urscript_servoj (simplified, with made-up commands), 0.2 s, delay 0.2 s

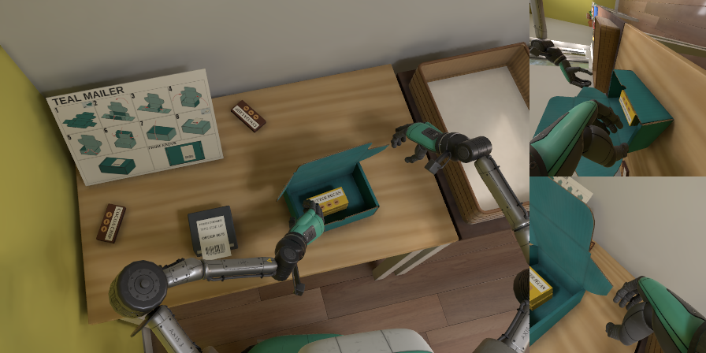R joints 92 50 -80 73 102 -53 -12, 656 -228 965, 0 19 -98, 85 52 10, 36, tips 15 21 125, 21 73 125, 4 72 125, -12 73 121, -28 75 110. L joints 122 42 -128 130 24 -46 40, 492 56 919, 65 22 -73, -34 94 -2, 26, tips 15 -26 124, 21 -67 125, 4 -67 125, -13 -68 122, -28 -70 109. Torso joints 228. Base. Camera 133 163 2121, 37 -1 -93, -3 -100 0
right: servoj([1.6047, 0.8757, -1.4034, 1.2666, 1.7821, -0.9188, -0.2127])
right: rq_move(160)
right: set_thumb([0.015, 0.021, 0.125])
right: set_index([0.021, 0.073, 0.125])
right: set_middle([0.004, 0.072, 0.125])
right: set_ring([-0.012, 0.073, 0.121])
right: set_little([-0.028, 0.075, 0.110])
left: servoj([2.1293, 0.7284, -2.2334, 2.2663, 0.4154, -0.8062, 0.6939])
left: rq_move(187)
left: set_thumb([0.015, -0.026, 0.124])
left: set_index([0.021, -0.067, 0.125])
left: set_middle([0.004, -0.067, 0.125])
left: set_ring([-0.013, -0.068, 0.122])
left: set_little([-0.028, -0.070, 0.109])
set_torso([0.228])
set_base([0.000, 0.000, 0.0000])

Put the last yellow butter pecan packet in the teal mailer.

right: servoj([1.6489, 0.7472, -1.4262, 1.0953, 1.7679, -0.9767, 0.0874])
right: rq_move(159)
left: servoj([1.9059, 0.7071, -2.2187, 2.0739, 0.2246, -0.6941, 0.6677])
left: rq_move(188)
left: set_thumb([0.015, -0.027, 0.124])
left: set_index([0.021, -0.067, 0.126])
left: set_middle([0.004, -0.067, 0.126])
left: set_little([-0.028, -0.069, 0.109])
set_base([0.000, 0.000, -0.0001])
